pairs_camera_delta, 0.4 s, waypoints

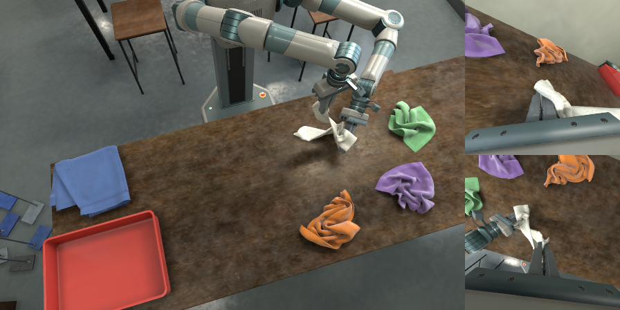R 325 -164 1071, 4 40 91, -90 41 -14, 4. L 465 -24 1266, -26 94 21, -81 -10 -58, 3. Base. Camera 1238, -4 -40 -91

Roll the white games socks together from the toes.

R: position x=+0 y=+0 z=+0 rotation rx=+0.1 ry=-0.1 rz=-0.2 grip=-4 | L: position x=+2 y=+0 z=+0 rotation rx=-0.6 ry=+1.8 rz=+0.5 grip=-3 | base forward=+0 left=+0 turn_left=+0.0
